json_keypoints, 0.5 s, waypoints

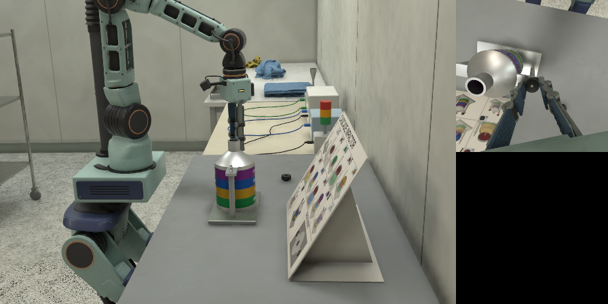R 363 -74 1028, 1 -1 -100, -43 90 -2, 29. Base. Camera 501 -1590 1442, -10 95 -28, 99 10 -4
{"arm": {"points": [362.1, -72.6, 1147.5, 373.2, -96.3, 1027.9, 352.3, -52.1, 1027.2]}, "base": [0.0, 0.0, 0.000]}

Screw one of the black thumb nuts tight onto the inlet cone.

{"arm": {"points": [362.5, -72.5, 1147.7, 370.1, -92.3, 1028.0, 356.0, -55.9, 1027.5]}}
